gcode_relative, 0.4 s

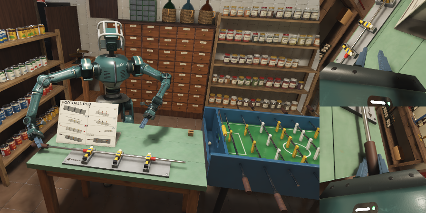R 483 -577 42, 80 28 -53, 60 -35 72, 27. L 635 62 158, 37 -65 -67, -87 2 -50, 32. Base. Camera 1837 -346 927, -82 37 -44, 39 92 4

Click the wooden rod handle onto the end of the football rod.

T1 G91 G1 X-3.4 Y-6.7 Z0.1 A-0.5 B0.2 C-0.3 S0.0
